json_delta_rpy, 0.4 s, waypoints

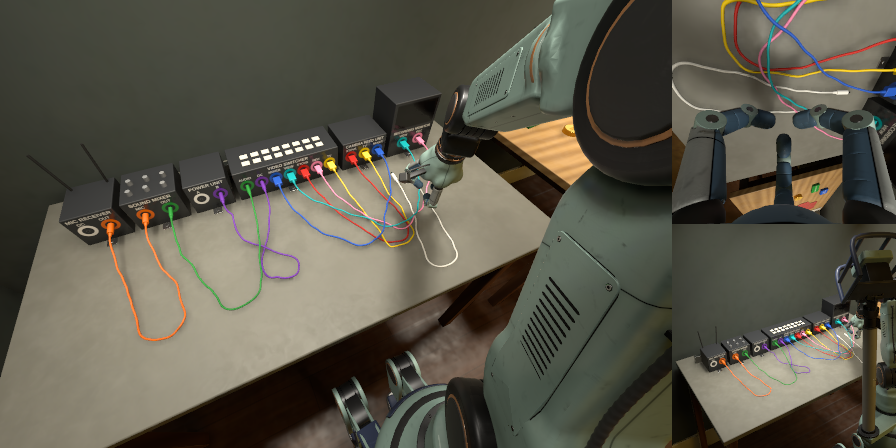R 388 -211 114, 24 -10 -97, 83 -49 26, 23, tips 0 -19 132, 17 10 133, -17 10 132. Base. Camera 48 180 589, 56 -25 -79, -41 -91 0

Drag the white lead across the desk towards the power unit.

{"arm": {"position": {"x": -87.9, "y": 14.0, "z": -1.2}, "rotation": {"roll": 3.2, "pitch": 7.3, "yaw": -24.4}, "thumb": {"thumb_x": 0.0, "thumb_y": -0.4, "thumb_z": 0.5}, "index": {"index_x": 0.0, "index_y": -0.1, "index_z": 0.1}, "middle": {"middle_x": 0.1, "middle_y": -0.1, "middle_z": 0.1}}, "base": {"forward": -0.2, "left": 0.0, "turn_left": 0.0}}
